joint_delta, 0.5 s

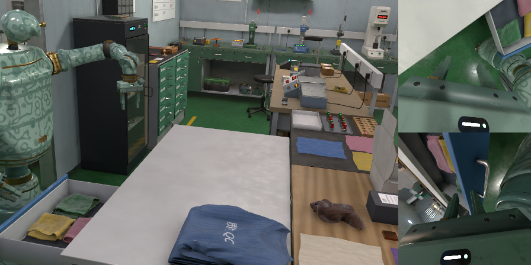R joints -62 31 -9 125 35 -3 -102, 145 -207 799, 67 41 -61, -66 -3 -75, 28. L joints 112 53 -104 109 -114 104 -23, 450 258 1081, 1 0 -100, -71 -71 -1, 60. Torso joints 369. Base. Camera 1112 -1409 1599, -18 92 -34, 98 21 5

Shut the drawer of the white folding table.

R588492388340441645475500 B500500500
